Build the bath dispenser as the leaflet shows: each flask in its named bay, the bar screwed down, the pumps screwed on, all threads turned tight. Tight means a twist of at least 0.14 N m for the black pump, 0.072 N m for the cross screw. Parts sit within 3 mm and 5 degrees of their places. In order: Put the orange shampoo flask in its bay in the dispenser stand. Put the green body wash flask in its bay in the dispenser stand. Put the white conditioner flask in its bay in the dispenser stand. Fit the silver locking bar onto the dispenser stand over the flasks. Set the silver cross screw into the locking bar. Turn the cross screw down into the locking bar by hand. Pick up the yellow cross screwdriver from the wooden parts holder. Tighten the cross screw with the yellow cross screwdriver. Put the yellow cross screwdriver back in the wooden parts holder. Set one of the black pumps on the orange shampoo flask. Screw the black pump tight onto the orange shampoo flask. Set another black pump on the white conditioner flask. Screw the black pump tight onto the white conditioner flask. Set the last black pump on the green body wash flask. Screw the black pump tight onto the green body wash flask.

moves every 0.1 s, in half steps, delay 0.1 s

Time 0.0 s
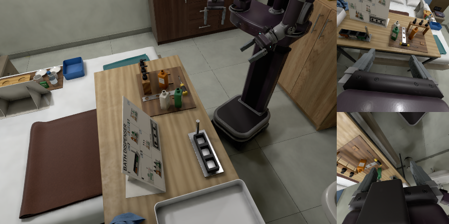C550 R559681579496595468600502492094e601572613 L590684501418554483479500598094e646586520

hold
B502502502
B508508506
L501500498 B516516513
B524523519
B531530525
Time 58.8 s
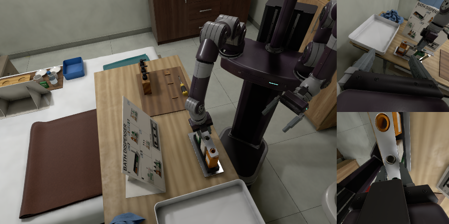C550 R530727406524597505406524476037e535614438 L594685388428554456448500585094e640586426

R504500502496500516500
R502502501494500524500
R500502500
R497500501
R497504501
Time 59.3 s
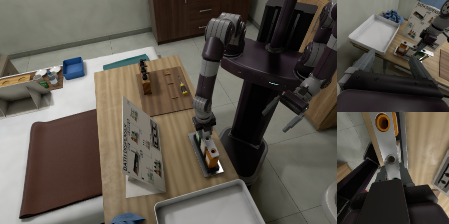C550 R530728406512599503404512476037e539611438 L594685388428554456448500585094e640586426

R497508501
R499510502
R501508503
R501508503497500510500
R501510503494500519500
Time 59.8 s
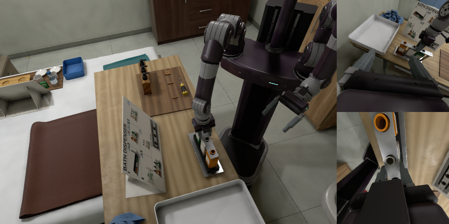C550 R530730406511599503404512476037e539613437 L594685388428554456448500585094e640586426

R504508502493500517500
R504506502497500510500
R502502501
hold
hold
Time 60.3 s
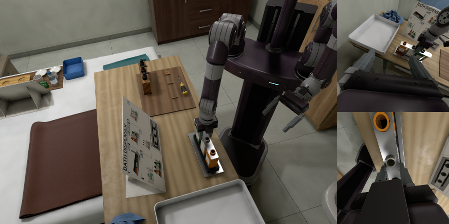C550 R530732406501600500403501476037e542613436 L594685388428554456448500585094e640586425

hold
R501500503498500499513
hold
hold
hold
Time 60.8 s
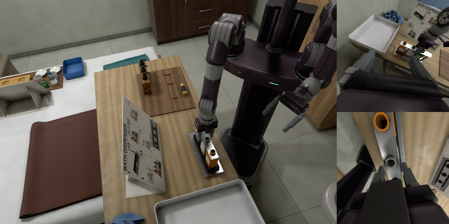C550 R530733406501600499403501476050e542613436 L594685388428554456448500585094e640586425

R501496503
R501488503
R499474502
R499452502
R499438511502502501500
R488450546502514501500
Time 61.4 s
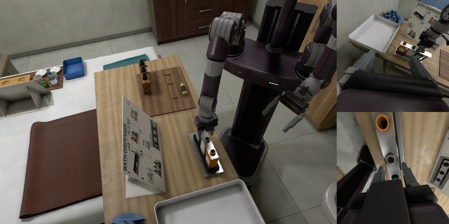C550 R530724407501600499403501476050e543606440 L594685388428554456448500585094e640586425

R476472581500528500500
R469488602500534500500
R466494607500538500500
R466498612500538500500
R468498612502538501474
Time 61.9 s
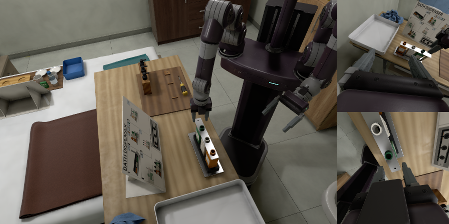C550 R523720429501600498400501503050e536597453 L594685388428554456448500585094e640586425

R468498612503538499500
R468498612503540499500
R470500613502540501500
R467500614502538501500
R467500614502538501500
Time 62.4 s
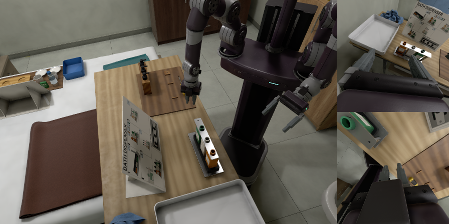C550 R513719461501600499409501541024e525594470 L594685388428554456448500585094e640586425

R470500613502540501500e453496577 Le502500501
R470502613502540501500
R470504613500538500500
R472506614500538500500
R472504614502538501500
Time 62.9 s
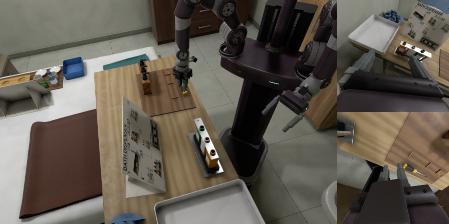C550 R504719491501600498429502570024e517594493 L593685389428554456448500585094e640586425

R470502613502540501500
R470502613502540501500
R470502613502540501500
R468502612503538499500
R468500612504538500500
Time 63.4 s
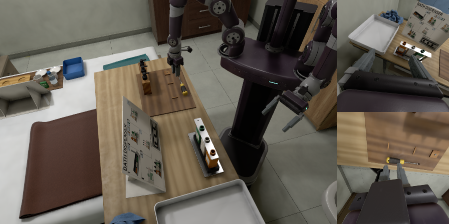C550 R496720517500600498455502589024e515596515 L593684389428554456448500585094e640586425

R468502612504538502500
R467508610502538501500
R470514604503536499500
R470524600503536499500
R470538596502534501500
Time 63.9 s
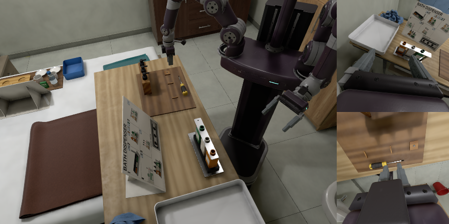C550 R487723548500600498491502600024e514604532 L594684389428554456448500585094e640586425

R474552586504530502500
R479566571504526502500
R485578553502518501500
R490586535502512501500
R495584518
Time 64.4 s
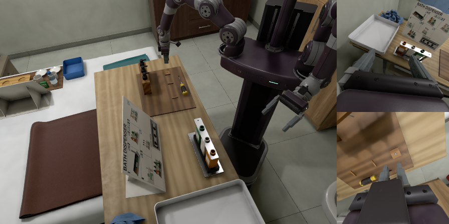C550 R481741566500600499511501599024e510624545 L594684389428554456448500585094e640586425

R499576506504502502500
R502558501
R501536498
R501516498
R501504498
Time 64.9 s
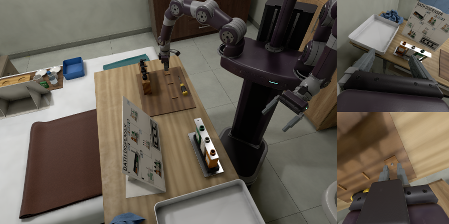C550 R481755567500600500512500599024e507636546 L594684389428554456448500585094e640586425

hold
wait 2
R501498498
R502498496
hold
hold
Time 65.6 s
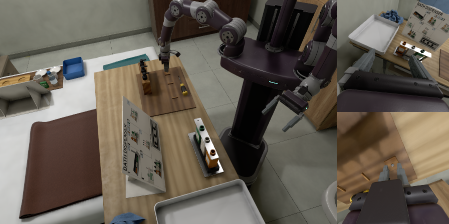C550 R481755566500600500512500599024e507636546 L594684389428554456448500585094e640586425

R501498498
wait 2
R501502498
R501506498
R501512498
R501516498
R501518498
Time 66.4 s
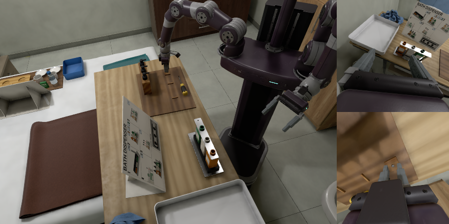C550 R481757566500600500512500599024e507638546 L594684389428554456448500585094e640586425

R501516498
R501510498
R503504499
R503500499
R503498499500500500476
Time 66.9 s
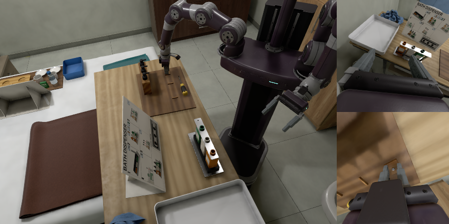C550 R481760566500600500512500599024e507641547 L594684389428554456448500585094e640586425

R501498498
hold
hold
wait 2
R503494499
R503488499
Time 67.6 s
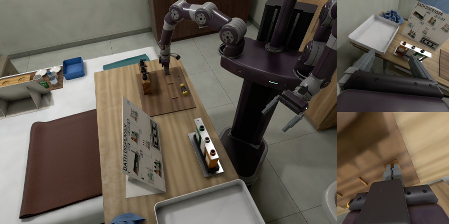C550 R481760566500600500512500599008e507641547 L594684389428554456448500585094e640586425

R501480498
R501476498
R500474496
R497472489498494499500
R485468465500474500500
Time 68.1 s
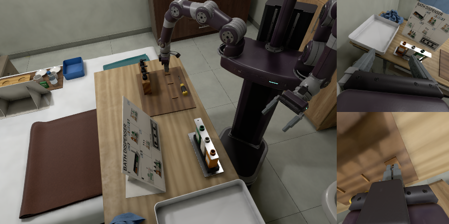C550 R481755565500600500511500599008e507635546 L594684389428554456448500585094e640586425

R474466435500452500500
R468464412498438499500
R466464399498430499500
R471464395499426502500
R475464393499424502500
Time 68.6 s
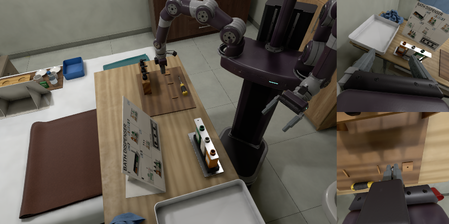C550 R472745543500600500456500590008e501625530 L593685389428554456448500585094e640586425

R482468392497422501500
R487470390498422499500
R494470390498422499500
R500472388498422499500
R507474387498420499500
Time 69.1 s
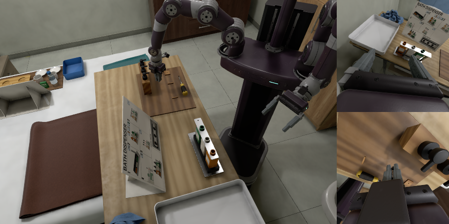C550 R469738517500600500410500544008e499617509 L593684389428554456448500585094e640586426

R513474389498420499500
R518474389498422499500
R521476391498424499500
R527476392498422499500
R536476392498420499500
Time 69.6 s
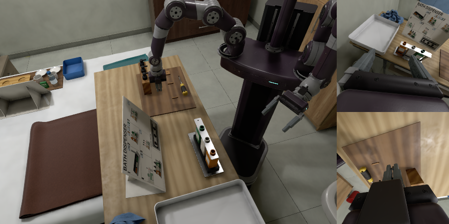C550 R473731484501600500406501467008e503611489 L593685389428554456448500585094e640586426

R545478397498420499500
R552478401498420499500
R557478404498420499500
R564480408496420498500
R571480411496420498500
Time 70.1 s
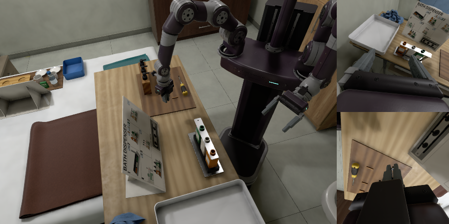C550 R487726458501600501453501412008e513605471 L593685388428554456448500585094e640586426

R576482419498420499500
R584486425498418499500
R590488431498418499500
R594490437498420499500
R593492446498422499500
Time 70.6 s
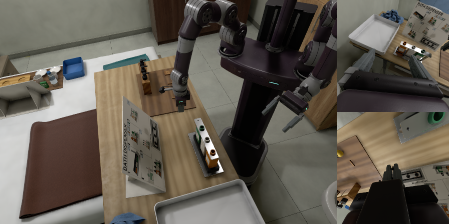C550 R507723439500600501519501402008e528601456 L593685388428554456448500585094e640586426

R584500459498432499500
R568508471498446499500
R540514485499470497500
R514518496499490497500
R502512501498498499500
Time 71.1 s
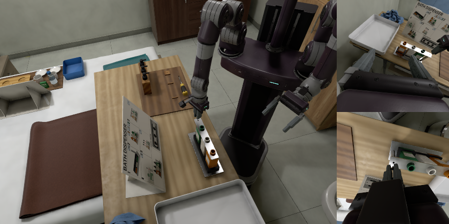C550 R524725430501600501561500421008e536602450 L594685388428554456448500585094e640586426

hold
hold
hold
hold
hold
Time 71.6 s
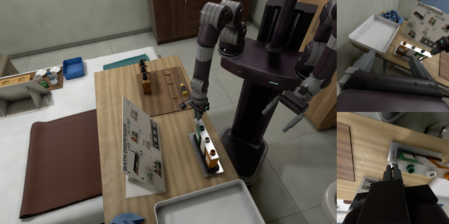C550 R524725431501600500561500421008e536602450 L594685388428554456448500585094e640586426

R501500503
hold
hold
hold
R502502501
R502506501
